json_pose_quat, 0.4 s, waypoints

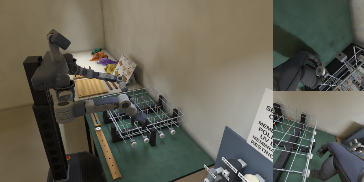R 502 -411 222, -9 22 -97, 99 -9 -12, 46, tips 15 17 124, 24 77 126, 6 77 125, -10 40 66, -21 39 60. L 582 150 70, 20 -98 -1, -17 -4 98, 29, tips 15 -24 124, 24 -68 125, 6 -67 125, -10 -43 56, -22 -42 51. Base. Camera 263 -1349 986, 21 85 -48, 97 -23 0
{"right": {"position": [0.502, -0.411, 0.222], "rotation": [0.114, -0.739, -0.663, -0.040], "gripper": 0.046, "thumb": [0.015, 0.017, 0.124], "index": [0.024, 0.077, 0.126], "middle": [0.006, 0.077, 0.125], "ring": [-0.010, 0.040, 0.066], "little": [-0.021, 0.039, 0.060]}, "left": {"position": [0.582, 0.150, 0.070], "rotation": [0.693, 0.709, 0.010, 0.132], "gripper": 0.029, "thumb": [0.015, -0.024, 0.124], "index": [0.024, -0.068, 0.125], "middle": [0.006, -0.067, 0.125], "ring": [-0.010, -0.043, 0.056], "little": [-0.022, -0.042, 0.051]}, "base": [0.000, 0.000, 0.000]}

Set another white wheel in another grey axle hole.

{"right": {"thumb": [0.015, 0.016, 0.124], "middle": [0.006, 0.077, 0.126], "ring": [-0.010, 0.040, 0.065]}, "left": {"position": [0.580, 0.154, 0.071], "gripper": 0.040, "thumb": [0.015, -0.017, 0.124], "index": [0.024, -0.076, 0.126], "middle": [0.006, -0.075, 0.125], "ring": [-0.011, -0.042, 0.058], "little": [-0.022, -0.041, 0.053]}}
